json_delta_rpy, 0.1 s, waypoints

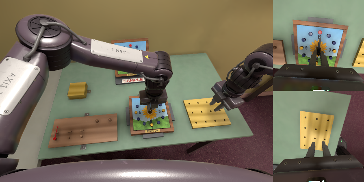R 408 -362 112, 0 0 -100, -95 -31 0, 23. L 418 -72 81, 0 0 -100, 9 -100 0, 12. Base. Head 0 56. Camera 127 -3 659, 56 0 -83, 0 -100 0

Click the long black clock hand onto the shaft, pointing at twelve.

{"right": {"position": {"x": 0.5, "y": 0.5, "z": -0.2}, "rotation": {"roll": 0.2, "pitch": -0.2, "yaw": -0.1}}, "left": {"position": {"x": 0.0, "y": 0.1, "z": -1.8}, "rotation": {"roll": 0.0, "pitch": 0.0, "yaw": 0.1}, "grip": 0.00}, "base": {"forward": 0.1, "left": 0.0, "turn_left": 0.0}}
